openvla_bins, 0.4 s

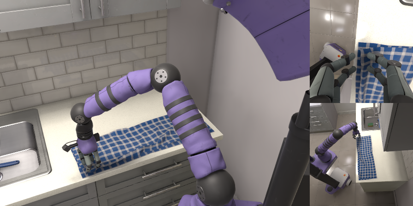R -260 245 1225, 0 83 56, -55 -47 69, 26, tips 18 -21 146, 18 21 147, -18 21 147, -18 -21 147. Camera 1860, 0 -82 -57

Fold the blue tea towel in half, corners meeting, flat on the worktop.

128 136 132 128 128 128 53 128 128 128 128 128 128 128 128 128 128 128 128
